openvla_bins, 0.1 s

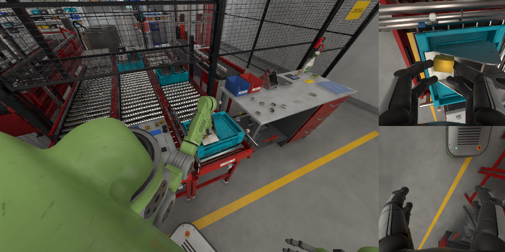R 434 501 452, 0 70 72, -73 -49 48, 126, tips 18 -74 147, 18 74 147, -18 74 147, -18 -74 147. L 99 36 827, 5 56 82, -27 -79 56, 31, tips 18 23 146, 18 -24 147, -18 -16 145, -18 17 145. Base. Head 43 46. Camera 844, 0 -70 -72

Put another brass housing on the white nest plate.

128 128 128 128 128 128 255 128 128 128 128 128 128 128 128 128 128 128 128 141 127 138 129 124 125 33 128 128 128 128 128 128 128 128 128 128 128 128 128 128 128 128 128
